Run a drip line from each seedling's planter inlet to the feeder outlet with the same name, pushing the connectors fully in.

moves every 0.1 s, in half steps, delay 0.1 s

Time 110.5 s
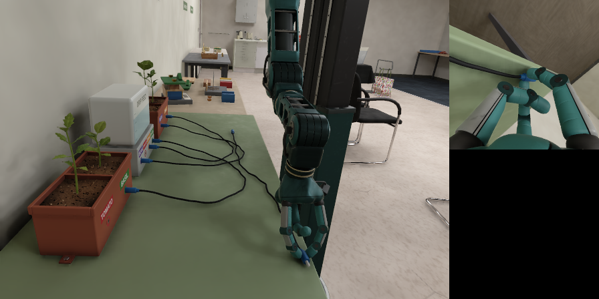C522 R544604382507586450512450414021t500529607i512507654m488507654e540533461

R500460500
R500466500
R500476500
R500488500
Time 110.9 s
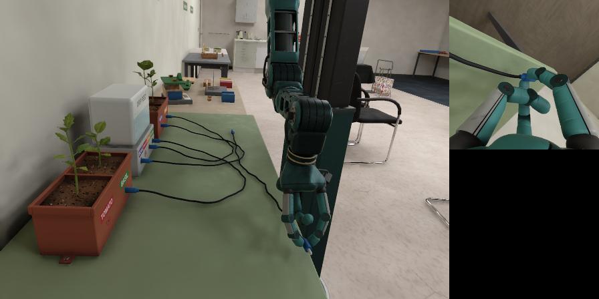C522 R544597382507586450512450414022t500529607i512507654m488507654e540534462

hold
hold
hold
R492496500500506500500
R482492501500512498500
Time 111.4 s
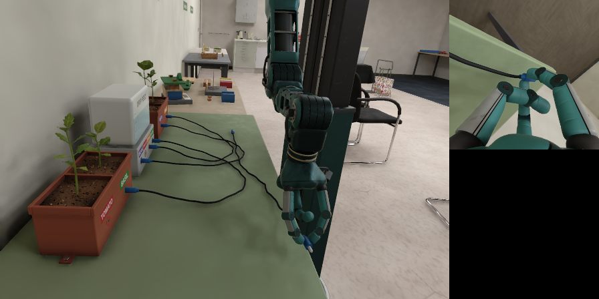C522 R544596382507586450512450414022t500529607i512507654m488507654e540534462

R466486503500522496500
R452480504500532494500
R436476504500544492500
R426476506500550492500
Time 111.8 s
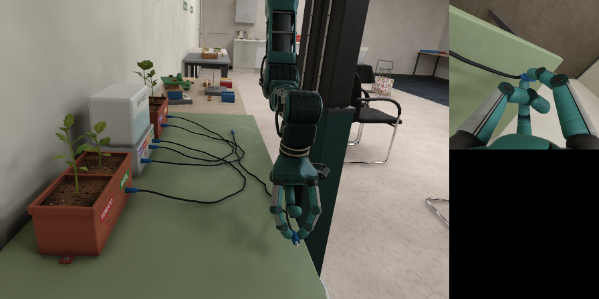C522 R537593383501586450497450414022t500529607i512507654m488507654e537534463

R418482505498554492500
R414490505498554492500
R412498503496554492500
R408504501496556494500
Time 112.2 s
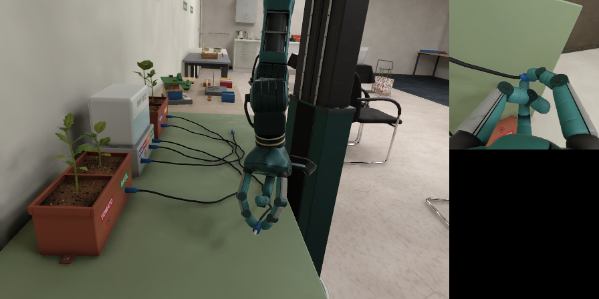C522 R519589384487586451461451423022t500529607i512507654m488507654e531534463

R408506503496556494500
R408504501494554494500
R408504501492554494500
R408506501492554496500
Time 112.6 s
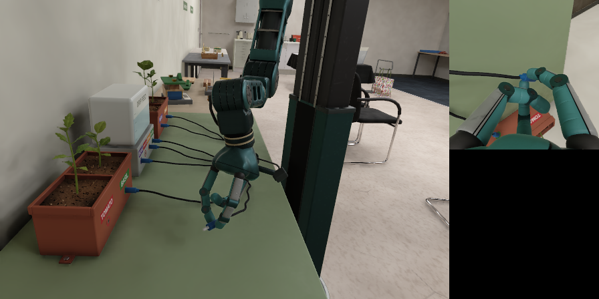C522 R499590384472586457430451448021t500529607i512507654m488507654e523533462

R408506501492554496500
R406506501492554496500
R404506501492554498500
R406510501492550500500
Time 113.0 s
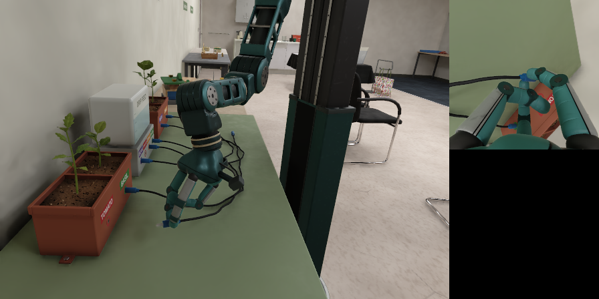C522 R478592385459585467414452483022t500529607i512507654m488507654e515529460

R420518499494534500500
R438522500498516500500
R462518501
R480510501
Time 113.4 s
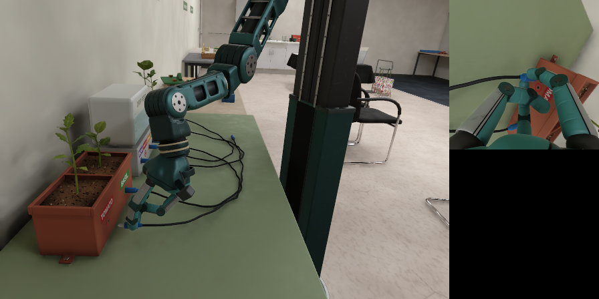C522 R460595385452584476412453509021t500529607i512507654m488507654e506522455

R492504502498500500500
hold
hold
hold
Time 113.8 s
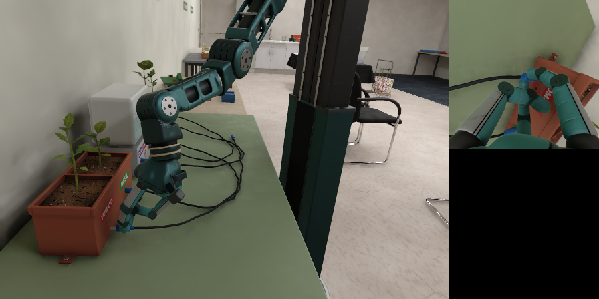C522 R457597385452584475412453509021t500529607i512507654m488507654e504520454

R498502506500502500500
R496502514
R491502520500502500500
R491500522500504500500
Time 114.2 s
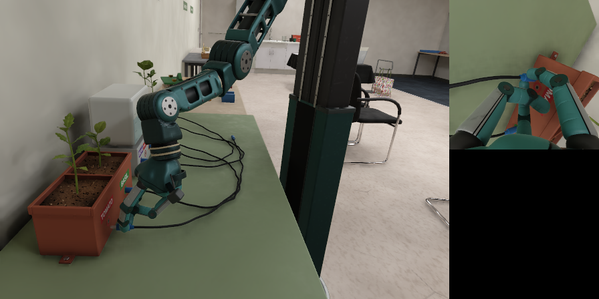C522 R457597387452584476412453510021t500529607i512507654m488507654e504521455

R491500522
R491500518502502500500
R492502510
R492502502500502500500
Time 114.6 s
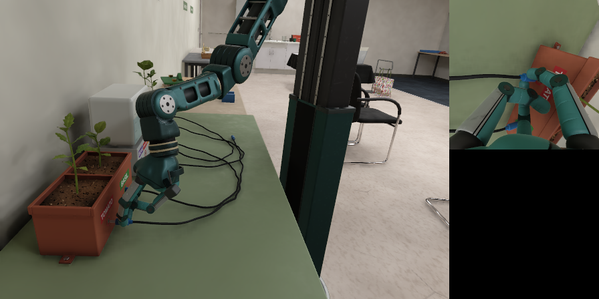C522 R455597391452584477412453512021t500529607i512507654m488507654e504524458

R490500498
R488500500
R488500500
R486498500
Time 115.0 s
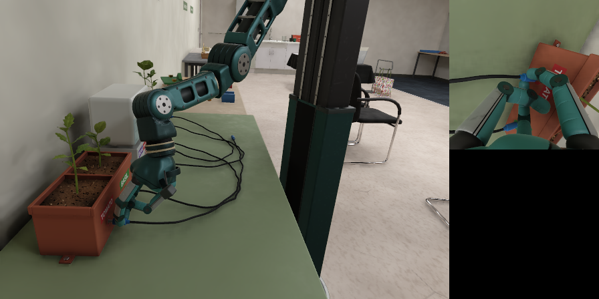C522 R453598391452585477412453512021t500529607i512507654m488507654e503522458

R486498500
R486500500
R486500500500500500500
hold
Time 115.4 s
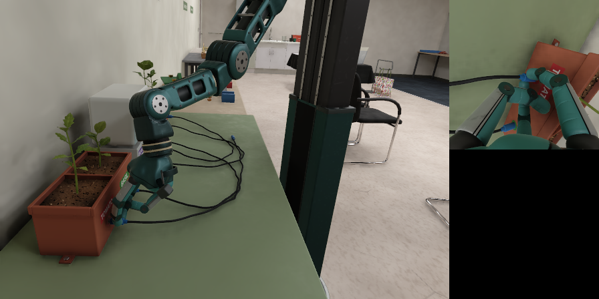C522 R452597391452585477412453512021t500529607i512507654m488507654e502521457

Rt500500499i499499499m502499499
Ri498499498m503498498
Ri497498497m505497496
R484500499t500500501i495497496m506496496
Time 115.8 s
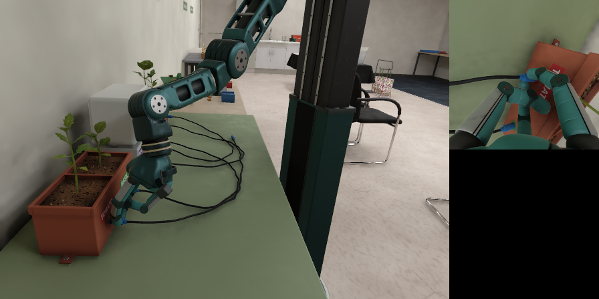C522 R451597391452585477412454512022t500530606i512507653m487507654e501520456

R480498499i493496496m508495495
R476498499t500499498i492495497m509495496
R476500499
hold
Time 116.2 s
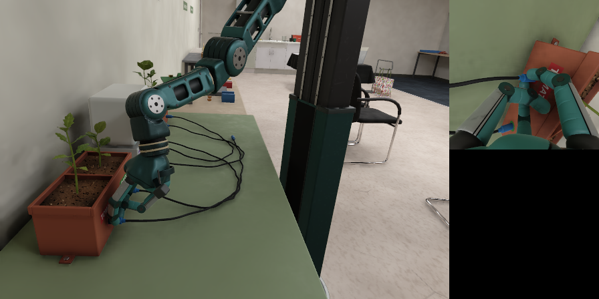C522 R450598392452585477412454512021t500529606i512507652m488507652e500518456

hold
Ri498499500m502499500
Rt500501501i497498500m504498501
Ri496497500m505497500
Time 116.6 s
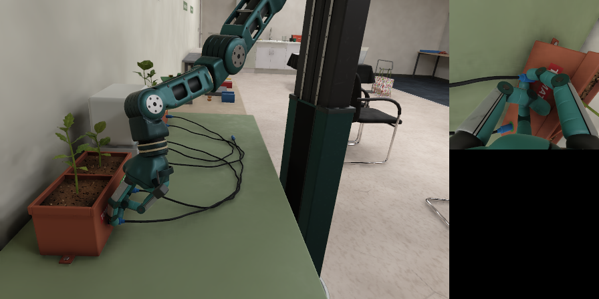C522 R450598391453585477412454511021t500528604i512507652m488507652e499518455

R492502500t500501502i494497499m507496499
R500502500i493496498m508495497
R504504500t500499498i492495497m510494495
R506504498
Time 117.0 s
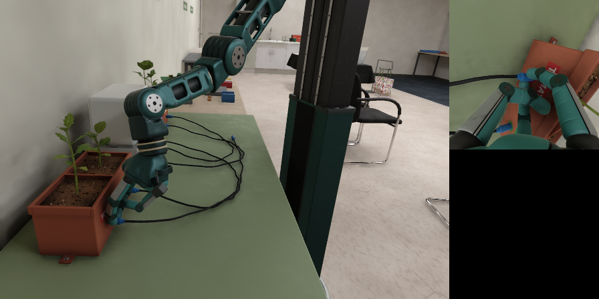C522 R449597392452585477412453512022t500530606i512507654m488507655e500519456

hold
R504504500
hold
R506504498
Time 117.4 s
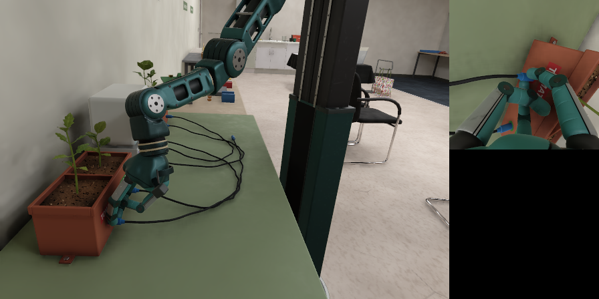C522 R449597391451584477413453512021t500529603i512507655m488507655e500520456

Rt500501502i506504500m494504500
R504504500
Rt500501502i506504499m494504499
Rt500500502i506504499m494504499
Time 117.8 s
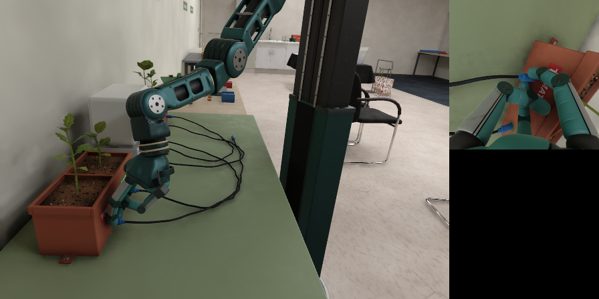C522 R450598391452585477412453512027t500529605i515509654m484509654e501520456

Rt500500501i507504499m493504499
Rm495503499
hold
hold
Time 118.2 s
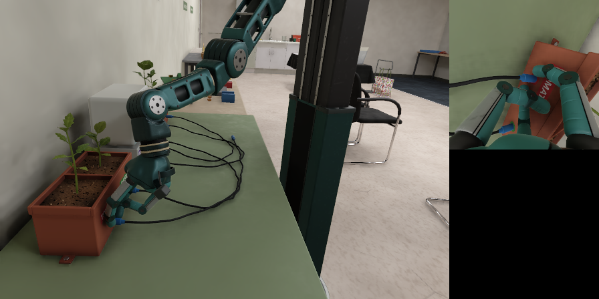C522 R450598391452585477412453512037t500530606i522512653m478513653e501520456

Ri500500499
hold
hold
R506496500
R512490500
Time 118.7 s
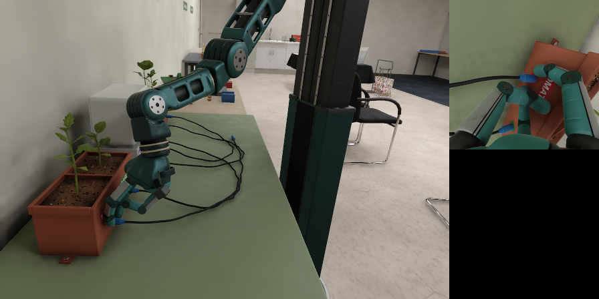C522 R450598391452585477412453512039t500530606i523513652m476514653e501520456

R524482507500502500500
R531474519502506500500
R534478555504514500500
R535486589506524498500
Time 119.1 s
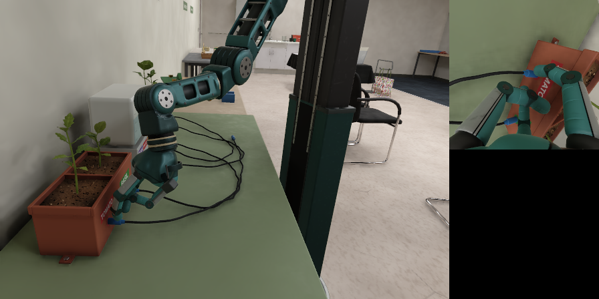C522 R455594393451585479413453514039t500529606i523513652m476514653e506526461

R532494611508532498500
R530496619508534498500
R530498621508536496500
R530500619508536496500
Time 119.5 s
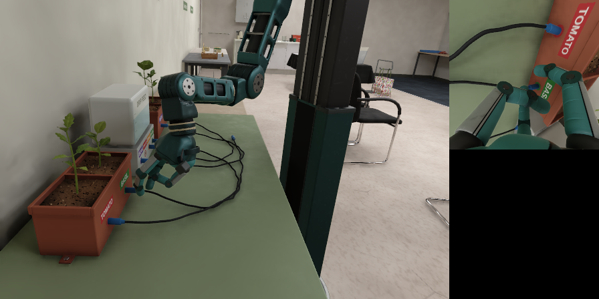C522 R462592416450586493416453529039t500530606i523513652m476514653e516538477

R528500619508534496500
R528502619508534496500
R528502619508534494500
R528502619506534494500
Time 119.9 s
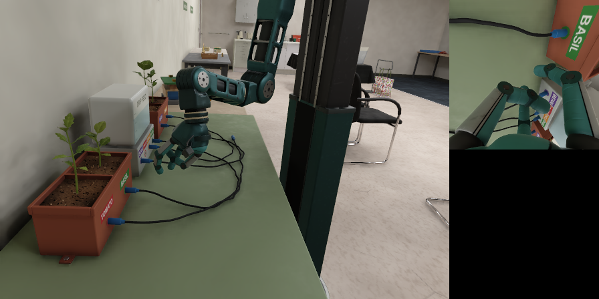C522 R469591442453588510425454548039t500529606i523513652m476514653e527543493

R528502619506534494500
R528502617506534494500
R526500617506534494500
R526500617506534494500
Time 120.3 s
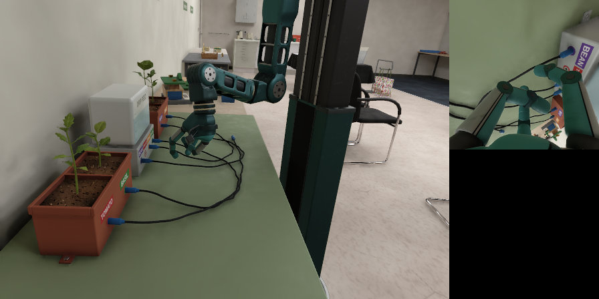C522 R475592469462589525437455564039t500530606i523513652m476514653e538545505

R526502617506534494500
R528502619506534494500
R530500619506534494500
R532500617506532496500
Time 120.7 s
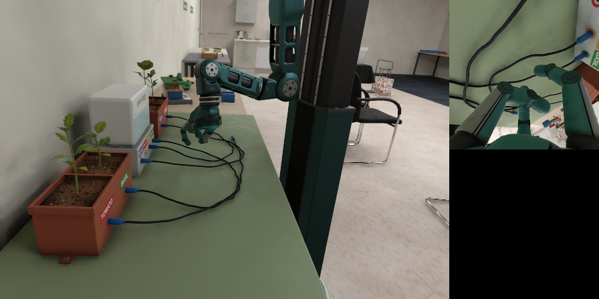C522 R482592495474590536453456577039t500530606i523513652m476514653e550544509

R536500617508530498500
R540500615510528498500
R548500612508526500500
R556502608508524502500
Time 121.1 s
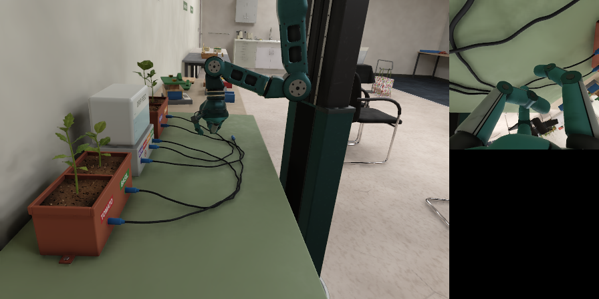C522 R490592521486589544471454584039t500530606i523513652m476514653e558542502

R565504602508518502500
R571506594506514500500
R563506580506510500500
R554506568504508500500
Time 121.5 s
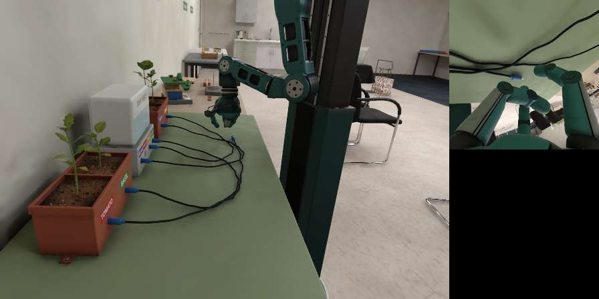C522 R505592543491587549484450585039t500530606i523513652m476514653e557541488

R540506549504506500500
R525504533
R511502516502502500500
R504500506
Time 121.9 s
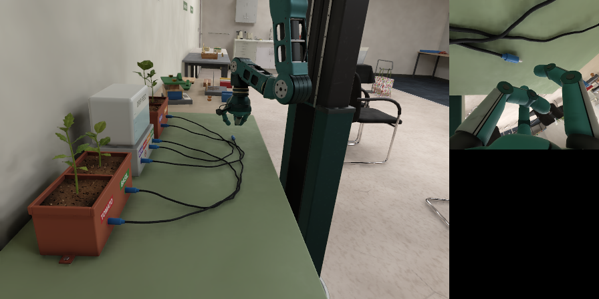C522 R514593554493586551489449585039t500529606i523513652m476514653e550541484

hold
hold
R498506494
R496514486
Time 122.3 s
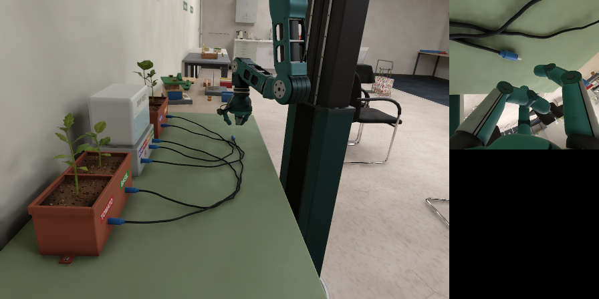C522 R514593555493586551489448585039t500530606i523513652m476514653e550542484

R495526474498500500500
R493536468
R495542474498502500500
R497540484
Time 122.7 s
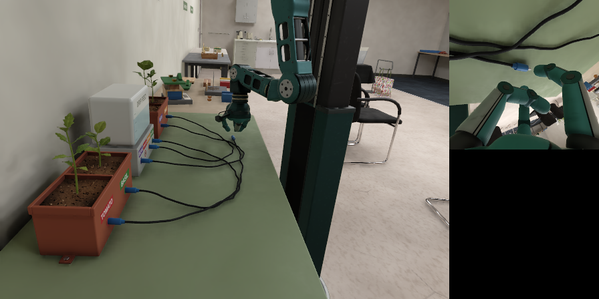C522 R513600549494586550489449585039t500529606i523513652m476514653e554540482

R498528494
R498516498
R500508500
R500502500
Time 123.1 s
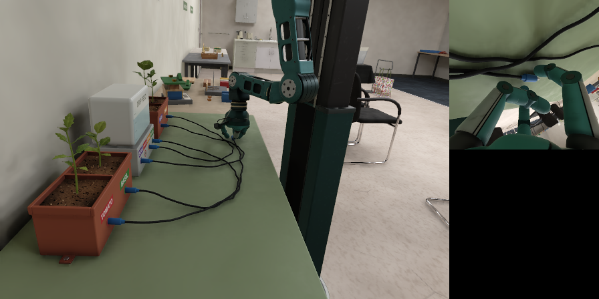C522 R513605548494586550490450586039t500530606i523513652m476514653e555540482

hold
hold
Ri494496501m508496500
Rm506496501
Ri494496501m506496501
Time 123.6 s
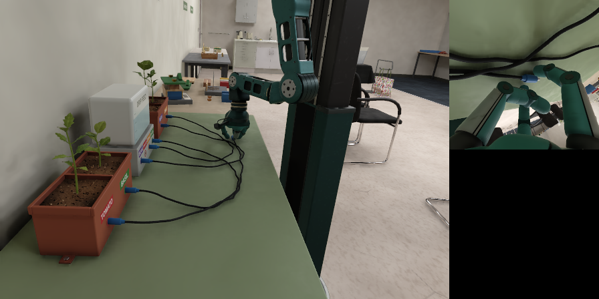C522 R513606548494586550490450586035t500530606i521512653m479512653e555540482

Ri493496500m507496500
Ri492496499m508496499
Rm509495498
Ri495497499m509495498
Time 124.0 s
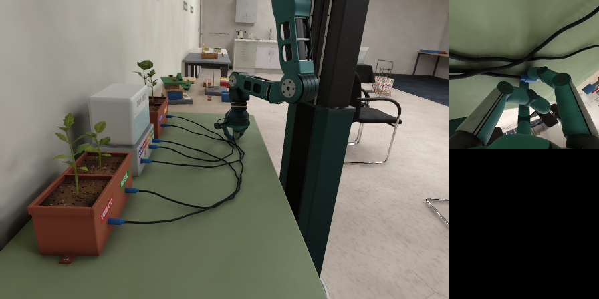C522 R513605548494586550490449586024t500529606i513508653m486508654e555540482

Ri494496498m510494497
Ri492495497m511493495
Ri490494495m513493493
Ri488493493
hold
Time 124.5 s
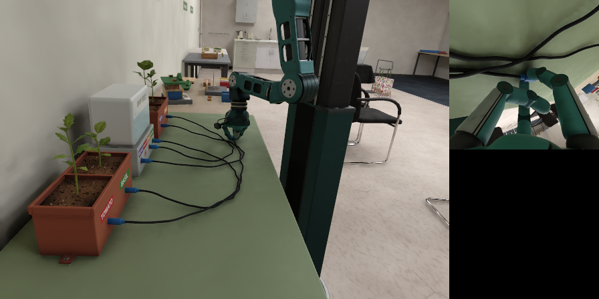C522 R513605548494586550490449586022t500530606i512507654m488507654e555540482

R500502498i487493493
R500494498i487492492
R500484500500500500500
R500470502
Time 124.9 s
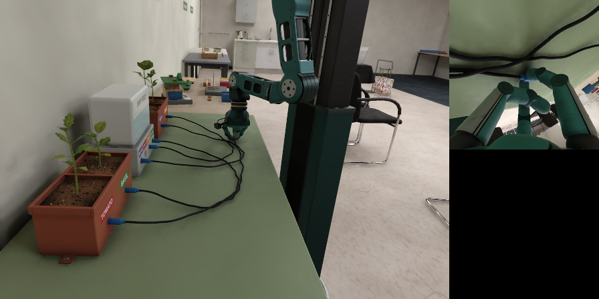C522 R513605548494586550490450586022t500530606i512507653m488507654e555540482

R500462500
R500466500
R500476500
hold
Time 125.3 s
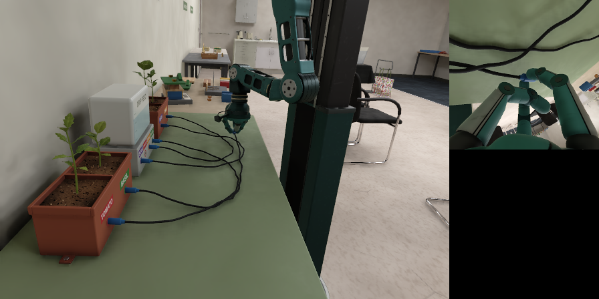C522 R513598548494586550490449586021t500530606i512507653m488507654e555540482

hold
hold
R500498500
R498498500
